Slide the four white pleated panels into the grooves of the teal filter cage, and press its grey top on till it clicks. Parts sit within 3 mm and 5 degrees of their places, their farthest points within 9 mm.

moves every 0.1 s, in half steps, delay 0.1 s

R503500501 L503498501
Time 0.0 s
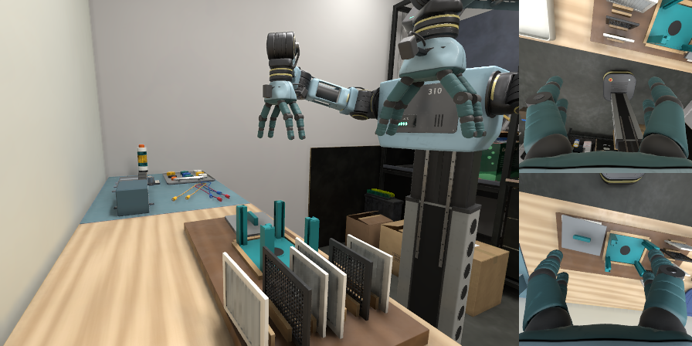C510 R512504424500600500557500418112t519434631i519566631m481566631r481434631e533460498 L567500356500600500442500582112t519566631i519434631m481434631r481566631e643456351

B503500499
B509499498
R501500502 B519497496
L496502500 B528496494
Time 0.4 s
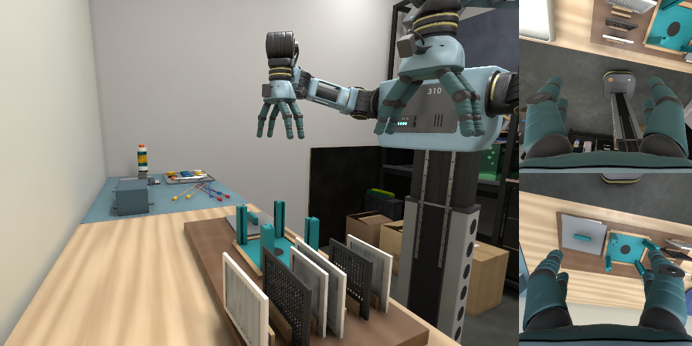C510 R511503424499600500557500418112t519434631i519566631m481566631r481434631e532460497 L565499355500600500443500582112t519566631i519434631m481434631r481566631e641456350

B537495492
B543494491
B548492490
B551492489
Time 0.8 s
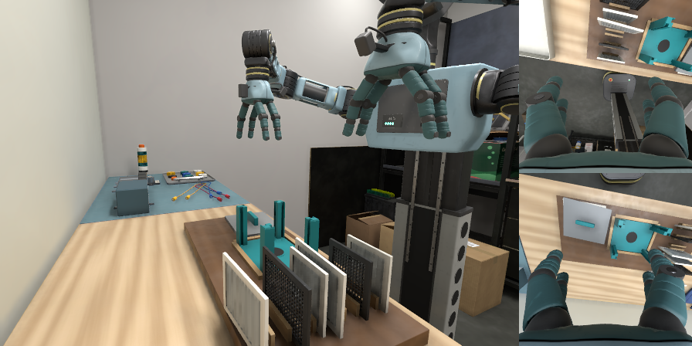C510 R494504419500600500555500417112t519434631i519566631m481566631r481434631e520461493 L547500349500600500445500583112t519566631i519434631m481434631r481566631e625456344

R504496505 B552492489
B551493489
B548493489
B544494490
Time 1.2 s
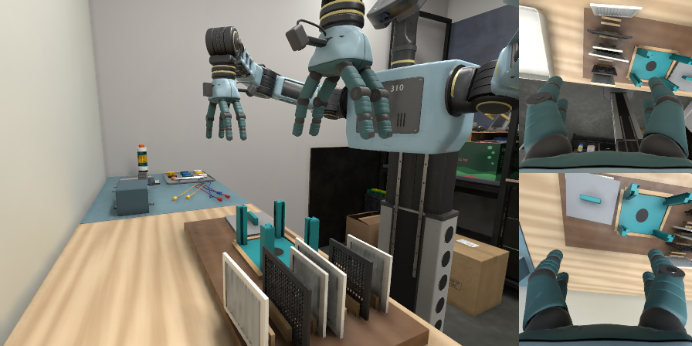C510 R473504415500600500552500415112t519434631i519566631m481566631r481434631e501460488 L524500343500600500447500585112t519566631i519434631m481434631r481566631e603456336

B537495492
B529496494
B520497496
B511498498
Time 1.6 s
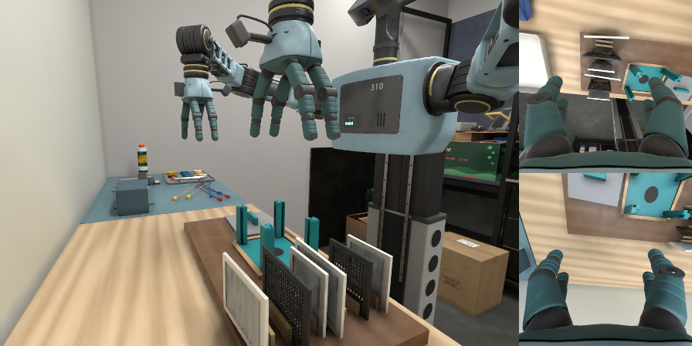C510 R459504412500600500551500414112t519434631i519566631m481566631r481434631e487460484 L508500339500600500449500586112t519566631i519434631m481434631r481566631e585456329

hold
hold
hold
hold
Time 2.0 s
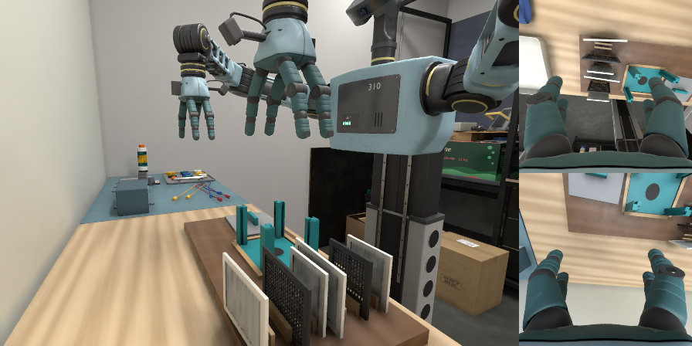C510 R458503412500600500550500414112t519434631i519566631m481566631r481434631e485460484 L507500339500600500449500586112t519566631i519434631m481434631r481566631e582455328

hold
hold
hold
hold
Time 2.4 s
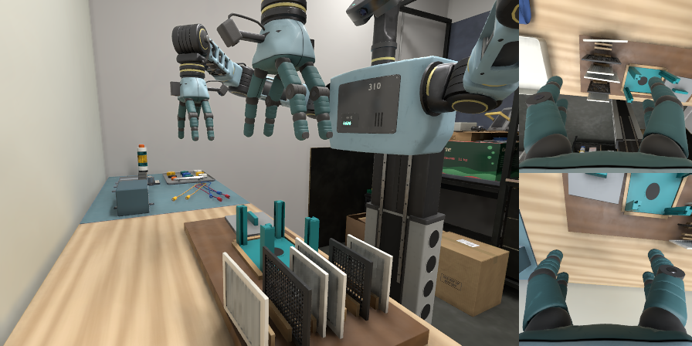C510 R457504412500600500550500414112t519434631i519566631m481566631r481434631e485460483 L506500339500600500449500586112t519566631i519434631m481434631r481566631e582456329

R505498506500498500500t500501500i500499500m500499500r500501500 L503500501500498500500t500499500i500501500m500501500r500499500
R512506523500490500500t500512500i500488500m500488500r500512500 L496514495500488500500t500488500i500512500m500512500r500488500
R521514541500480500500 L489528490500474500500
R527520560500468500500t500511500i500489500m500489500r500511500 L485536487500464500500t500489500i500511500m500511500r500489500
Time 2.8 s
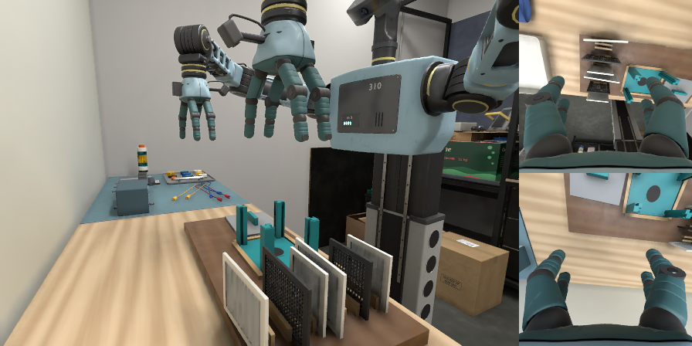C510 R459504414500600500553500415103t519441632i519560632m481560632r481440632e485460484 L506501338500600500446500584103t519559632i519440632m481440632r481560632e582456329

R531520569500460500500t500511499i500490499m500490499r500510499 L484538488498458501500t500489500i500511500m500511500r500489500
R532520571500456500500t500511500i500490500m500490500r500511500 L486536489498456501500t500489500i500511500m500511500r500489500
R532520567500454500500t500511500i500489500m500489500r500511500 L489534490498456501500t500489500i500511500m500511500r500489500
R530518561502454499500t500512500i500489500m500489500r500511500 L489530490500456500500t500489500i500511500m500511500r500489500
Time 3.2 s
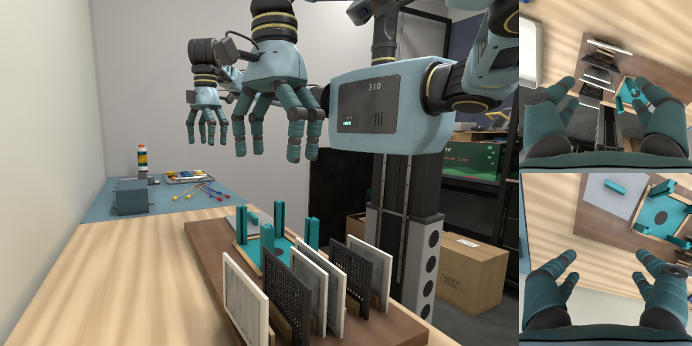C510 R463508425499600499571500429077t519455631i519548631m481548631r481453631e484463497 L503507336500600500428500569076t519546631i519453632m481453632r481547631e580458329

R528516558501452497500t500512500i500489500m500489500r500511500 L490530487500456500500t500489500i500511500m500511500r500489500
R525516555501452497500t500512500i500489500m500489500r500511500 L489530490501454502500t500489500i500511500m500511500r500489500
R524516553501452497500t500512500i500489500m500489500r500512500 L491530489499454503500t500488500i500511500m500511500r500489500
R526516552502454499500t500505500i500488500m500488500r500512500 L492528493498454501500t500488500i500512500m500512500r500488500
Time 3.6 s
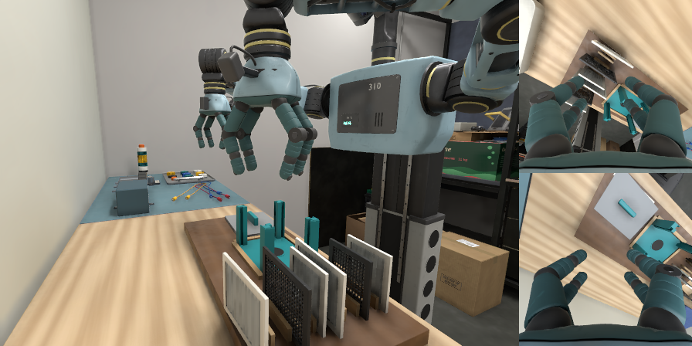C510 R467511434500600499587500451050t519469631i519535631m481535631r481465632e486466507 L501513334500600500412500548051t519532631i519465632m481465632r481535632e578460329

R526516552500454500500t500505500i500489500m500489500r500505500 L491526491498456501500t500488500i500512500m500512500r500488500
R526516552500454500500t500504500i500494500m500494500r500506500 L492526493500456500500t500494499i500512499m500512499r500488499
R524516553500454500500t500504499i500496499m500496499r500505499 L492528493500456500500t500495499i500506499m500506499r500494499
R526516554502454499500t500510497i500487496m500487496r500516496 L492530493500454500500t500498499i500502499m500502499r500498499
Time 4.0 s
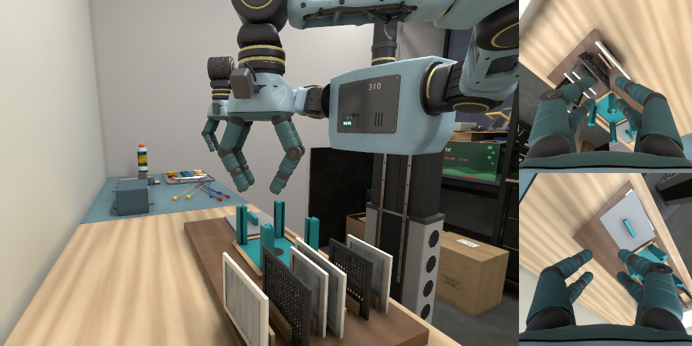C510 R471514443500600499597500477032t519476631i519525632m481525632r481474632e489468516 L499518333500600500403500523026t519520631i519478631m481478631r481522631e576462330

R526516554502454499500t500501500i500499500m500499500r500502500 L493530490500454500500t500494499i500507498m500507498r500493498
R527516556502454499500t500498501 L494530492498456501500t500499500i500503500m500503500r500497500
R529518559500454500500 L494530492498456501500t500495498i500510497m500510497r500490497
R531520565500454500500 L492532493498456501500t500501501i500499501m500499501r500501501e486508508
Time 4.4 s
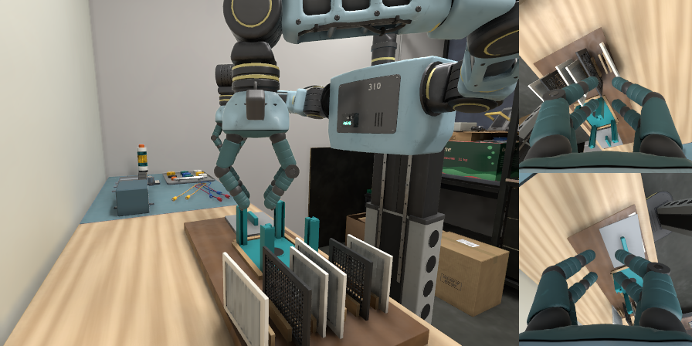C510 R475517452500600500600500504027t519478631i519521631m481521631r481479631e493471525 L497523331501600500400501497017t519516630i519483630m481483630r481517630e574464330

R533522569499454498500i500501500m500501500 L494532492501456502500t500502501i500498501m500498501r500502501e485508507
R531520565501460497500 L494536492501456502500
R527516556502470499500 L494540492500456500500r500502501
R519510538502482499500 L492546493498456501500
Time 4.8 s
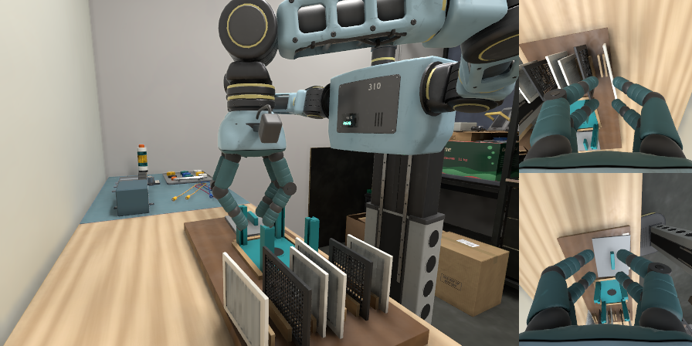C510 R480520463500600499596500529030t519477631i519523631m481523631r481477631e501474536 L496529330500600500404500471019t519518631i519482631m481482631r481518631e573465331

L494552492498460501500
L495554494498472501500
R504500498500500500500 L498554495
L499536498
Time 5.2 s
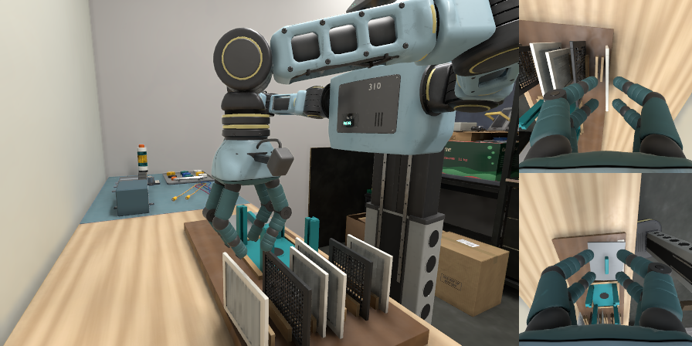C510 R482522467500600500594500535030t519477631i519523631m481523631r481477631e505475540 L494538328501600500413500451019t519518631i519482631m481482631r481518631e570469332

hold
R503498501 L504504500501500502500
hold
hold
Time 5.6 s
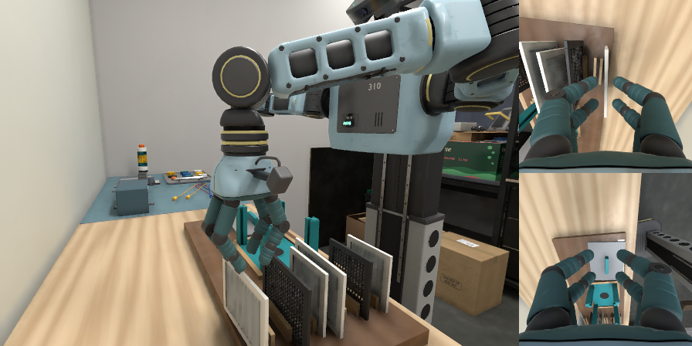C510 R482522467500600500594500534030t519477631i519523631m481523631r481477631e505475540 L494541328500600500413500451019t519518631i519482631m481482631r481518631e569471332

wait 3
R504498500 L504498500
hold
hold
R504498500
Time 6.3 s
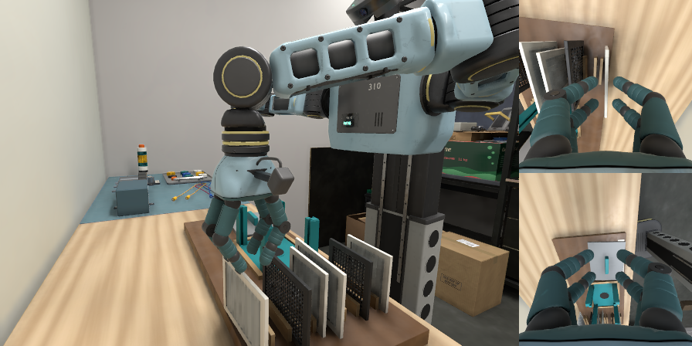C510 R482522467500600500594500534030t519477631i519523631m481523631r481477631e505475540 L494541328500600500413500451019t519518631i519482631m481482631r481518631e570471332

hold
hold
L503512501
L500528500
L502538499500502500500
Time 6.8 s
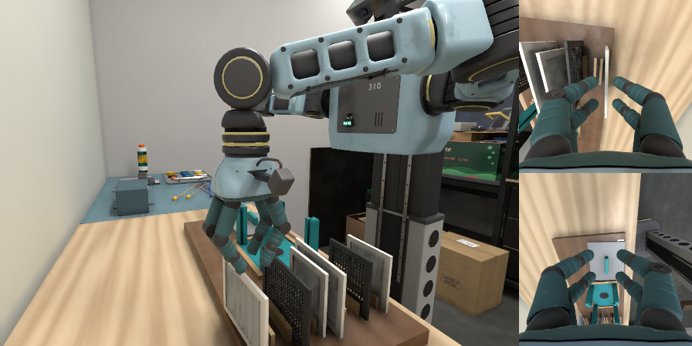C510 R482521467500600500594500534030t519477631i519523631m481523631r481477631e505475540 L494542328500600500413500451019t519518631i519482631m481482631r481518631e570472332

L502540499
L502534499
L503528501
L503516501
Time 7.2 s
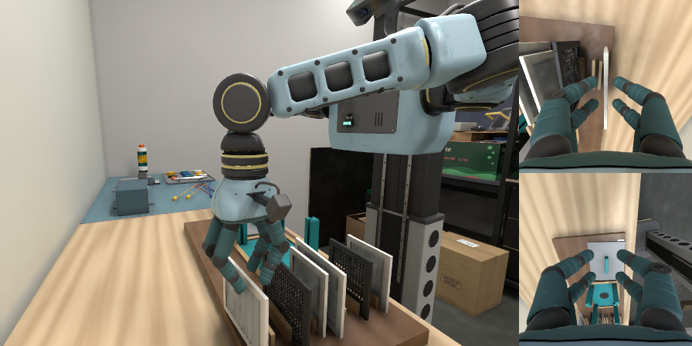C510 R482521467500600500594500534030t519477631i519523631m481523631r481477631e505475540 L494549328500600500413500451019t519518631i519482631m481482631r481518631e569475333

hold
hold
hold
Lt500495500i500505500m500505500r500495500
hold
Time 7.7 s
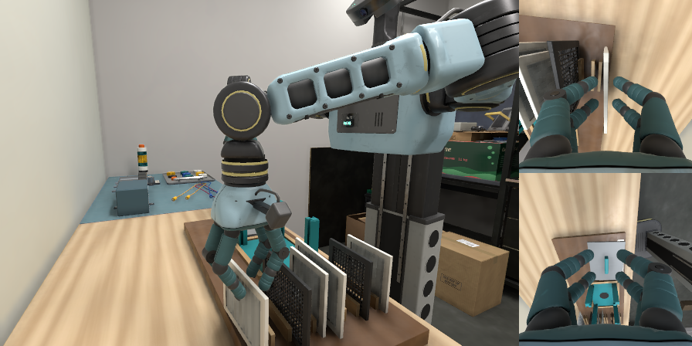C510 R482521467500600500594500534030t519477631i519523631m481523631r481477631e505475540 L494550328500600500413500451019t519518631i519482631m481482631r481518631e568476333

Lt500495500r500495500
Lt500495500i500505500m500505500r500495500
Lt500495500i500505500m500505500r500495500
Lt500495500r500495500
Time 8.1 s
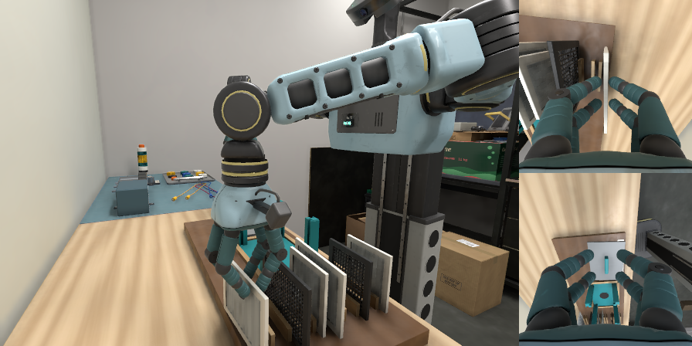C510 R482521467500600500594500534030t519477631i519523631m481523631r481477631e505475540 L494550328500600500413500451007t519511631i519488631m481488631r481512631e568476333

Lt500495500i500505500m500505500r500495500
Lt500499500i500501500m500501500r500499500
Lt500494497i500510496m500509496r500491496
Lt500489494i500518491m500517491r500483491
L503498501t500485492i500523487m500522487r500478487
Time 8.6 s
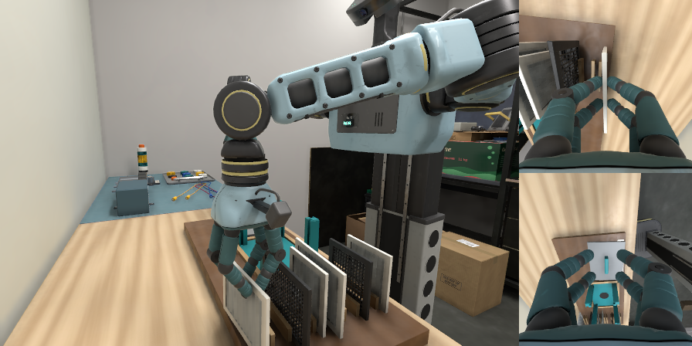C510 R482521467500600500594500534030t519477631i519523631m481523631r481477631e505475540 L494550328500600500413500451002t519508631i519490632m481490631r481509632e568476333

L503482501m500521488r500479488
L504464500t500487493
L504434498
L504410500
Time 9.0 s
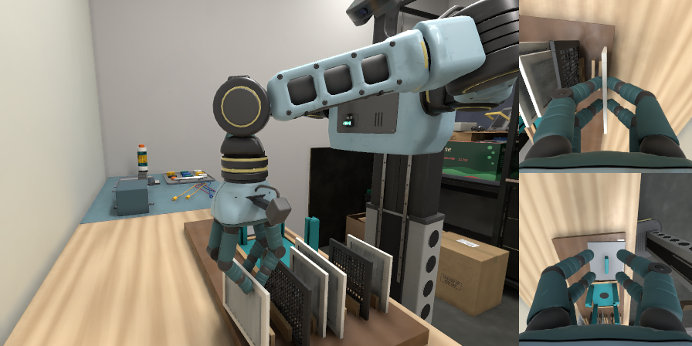C510 R482521467500600500594500534030t519477631i519523631m481523631r481477631e505475540 L494548328500600500413500451000t519507630i519491631m481492630r481508631e569475333

L503386503
L502378510500502500500
L502384534500504500500
L503402566
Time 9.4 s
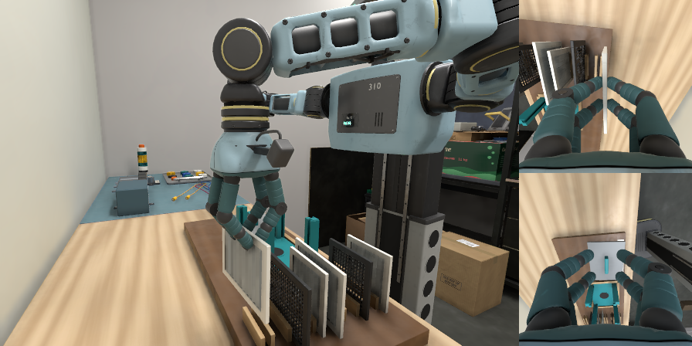C510 R482521467500600500594500534030t519477631i519523631m481523631r481477631e505475540 L494532328500600500413500452000t519507630i519491631m481492630r481508631e571468332

L504434597500504500500e496458515
L505462618500506500500
L507484628
L507494633502506499500
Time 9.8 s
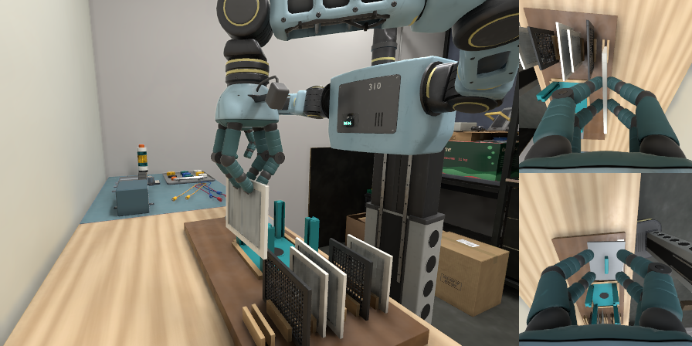C510 R482521467500600500594500534030t519477631i519523631m481523631r481477631e505475540 L494519342500600499411499454000t519507630i519491631m481492630r481508631e571460334

L507498633502506499500
L504500632502506499500
L506502631
L505506625502504499500
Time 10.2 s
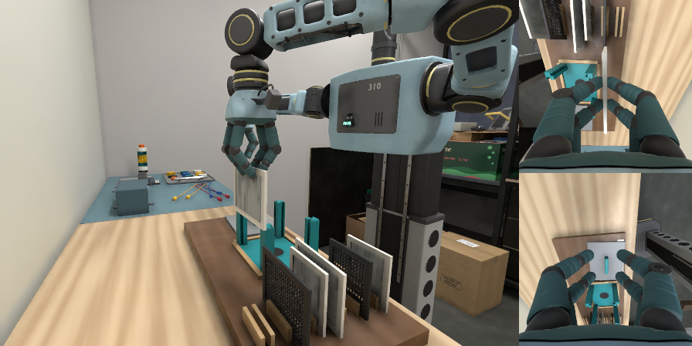C510 R482521467500600500594500534030t519477631i519523631m481523631r481477631e505475540 L495518364500600499410500457000t519507630i519491631m481492630r481508631e567458338

L506512601
L505516570
L506514537
hold
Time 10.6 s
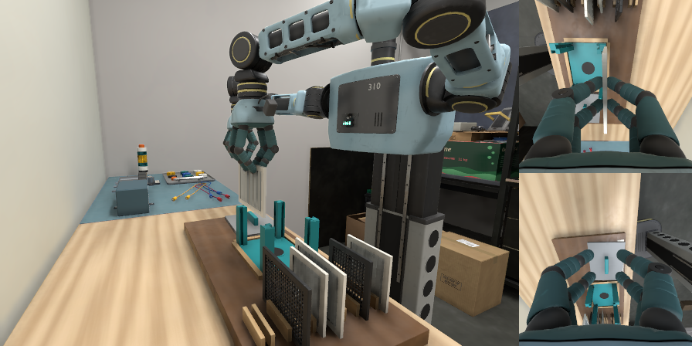C510 R482521467500600500594500534030t519477631i519523631m481523631r481477631e505475540 L495520383501600499409500458000t519507630i519491631m481492630r481508631e561457344

hold
hold
hold
L502504499503502501500
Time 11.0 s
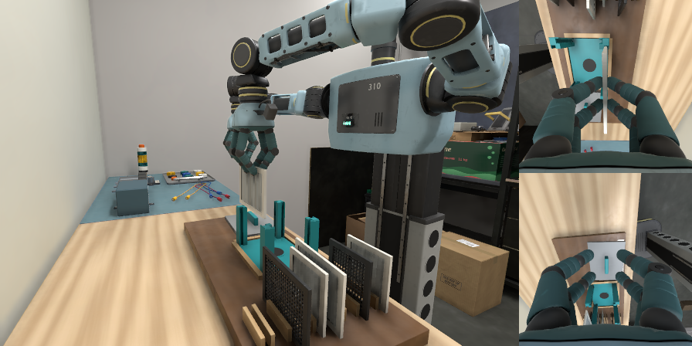C510 R482521467500600500594500534030t519477631i519523631m481523631r481477631e505475540 L495521384500600500409500458000t519507630i519491631m481492630r481508631e560458345

L502510499502504499500
L502514499502504499500
L502514499
L502514499
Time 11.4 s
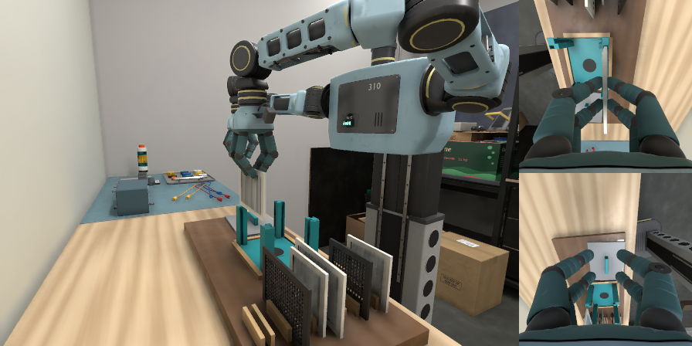C510 R482521467500600500594500534030t519477631i519523631m481523631r481477631e505475540 L495523385501600501408501460000t519507630i519491631m481492630r481508631e560459345

L504516498
L504524498
L504536498
L504554498
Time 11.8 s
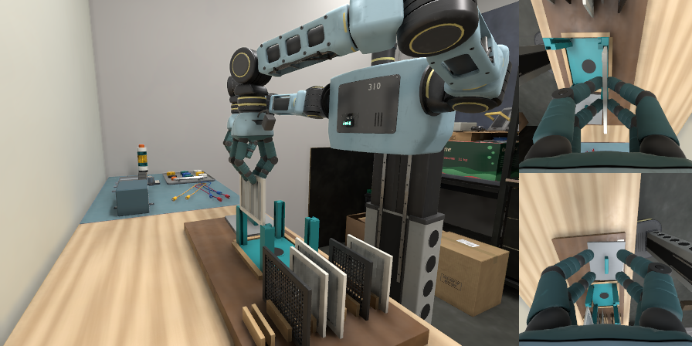C510 R482521467500600500594500534030t519477631i519523631m481523631r481477631e505475540 L495526384501600501408501460000t519507630i519491631m481492630r481508631e560460344

L504568500
L504578500e490532502
L503580501e489532505
L502572499
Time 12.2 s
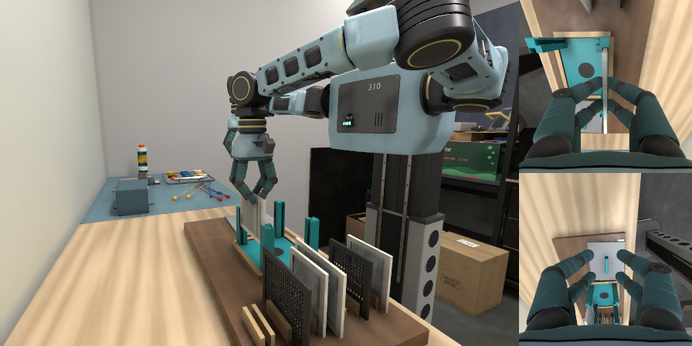C510 R482521467500600500594500534030t519477631i519523631m481523631r481477631e505475540 L495538384501600501408501460000t519507630i519491631m481492630r481508631e558465344

L504558498
L504542498
L504528500
hold
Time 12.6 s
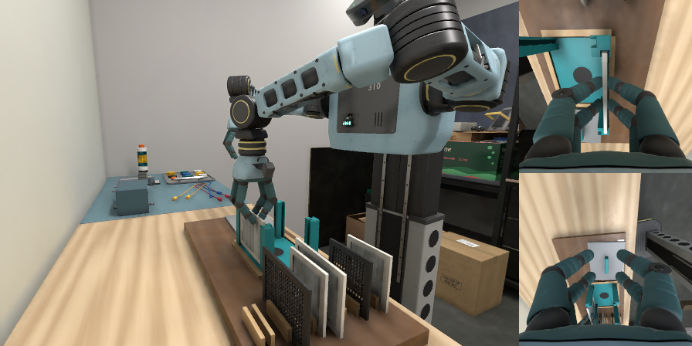C510 R482521467500600500594500534030t519477631i519523631m481523631r481477631e505475540 L495548384501600501408501460000t519507630i519491631m481492630r481508631e557469345

hold
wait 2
Lt500494497i500512494m500511495r500489495
Lt500501500i500501500m500499500r500499500
Lt500502500i500498500m500498500r500502500
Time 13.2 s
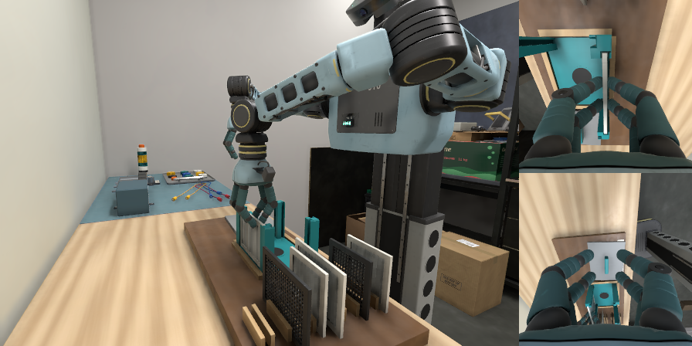C510 R482521467500600500594500534030t519477631i519523631m481523631r481477631e505475540 L495549384501600501408501460001t519508630i519491631m481491631r481508631e557470345

Lt500504500i500496500m500496500r500504500
Li500496500m500497500
hold
L502500499t500502500r500502500
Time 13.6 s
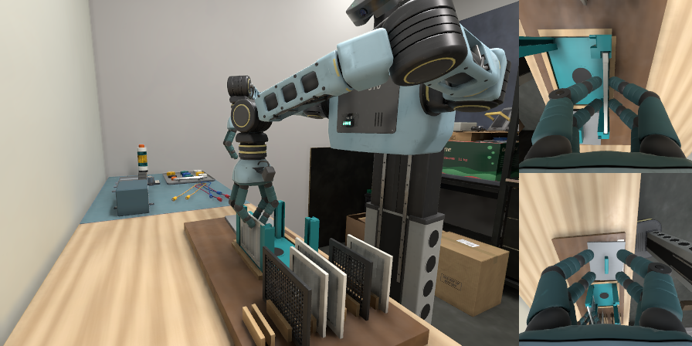C510 R482521467500600500594500534030t519477631i519523631m481523631r481477631e505475540 L495549385501600501408501460009t519512631i519487631m481488631r481512631e557470345

Lm500499500r500502500
L504486498t500502500m500499500
L505458498m500499500
L517438479m500499500
L538434448
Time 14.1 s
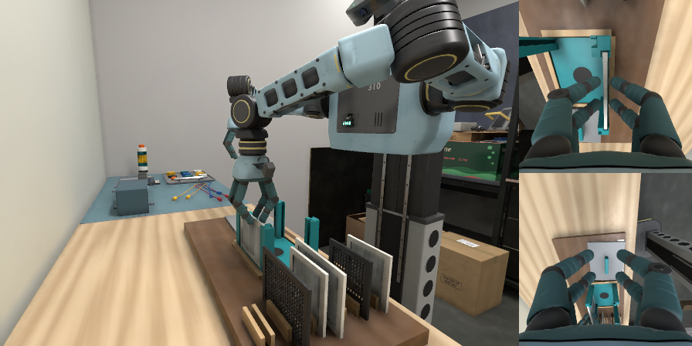C510 R482521467500600500594500534030t519477631i519523631m481523631r481477631e505475540 L495545384501600501408501460012t519514631i519486631m481486631r481514631e557469345

L560448414500502500500
L576470391500502500500
L582488380500504500500
L584498379e602492435
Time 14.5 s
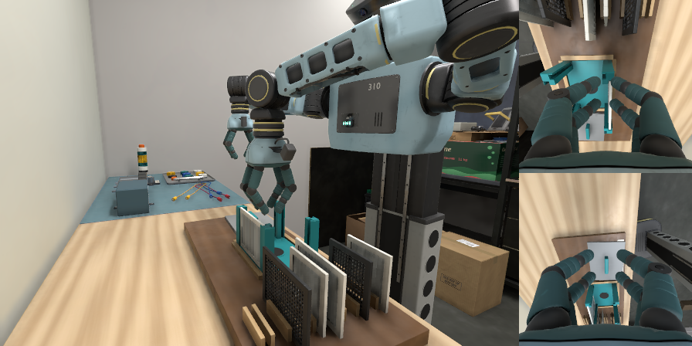C510 R482521467500600500594500534030t519477631i519523631m481523631r481477631e505475540 L504537371500600501408500461012t519514631i519486631m481486631r481514631e567464335

L584502379e605500442
L583504382497502499500e605504451
L573512395e592514461
L556524420e566516475
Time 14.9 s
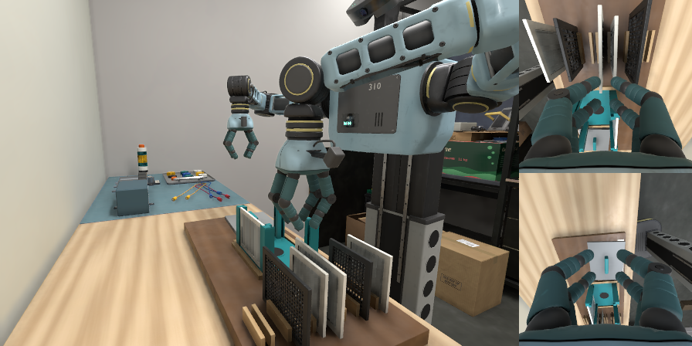C510 R482521467500600500594500534030t519477631i519523631m481523631r481477631e505475540 L518538350499600501407500462012t519514631i519486631m481486631r481514631e586464325

L537528451499502498500
L520518476
hold
hold
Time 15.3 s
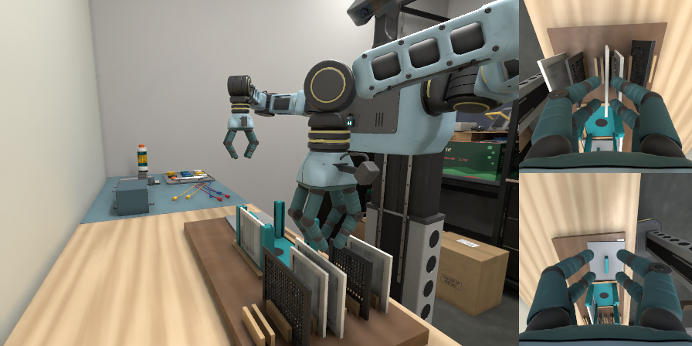C510 R482521467500600500594500534030t519477631i519523631m481523631r481477631e505475540 L524541342500600500407500463012t519514631i519486631m481486631r481514631e595466321

L503500501
hold
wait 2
L503512501498500505500
L503522501498500510500
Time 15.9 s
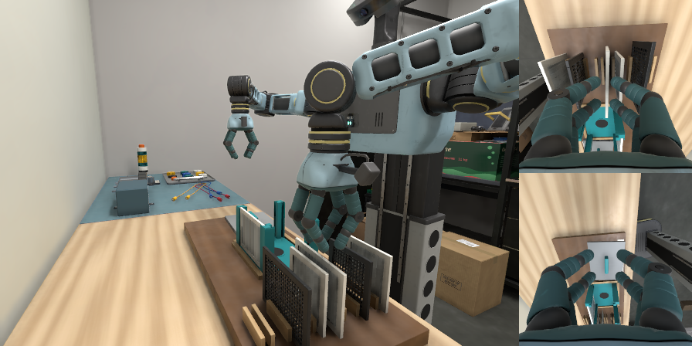C510 R482521467500600500594500534030t519477631i519523631m481523631r481477631e505475540 L524542342500600500407500463012t519514631i519486631m481486631r481514631e595466321

L503528501496500511500
L503524501498500510500
L503520503497500508500
L505518502
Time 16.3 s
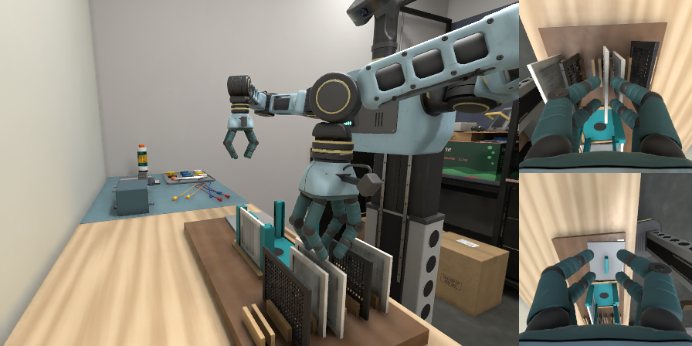C510 R482521467500600500594500534030t519477631i519523631m481523631r481477631e505475540 L524545342495600498407495463012t519514631i519486631m481486631r481514631e596468321

L508516503
L511514504499500503500
hold
L507504501
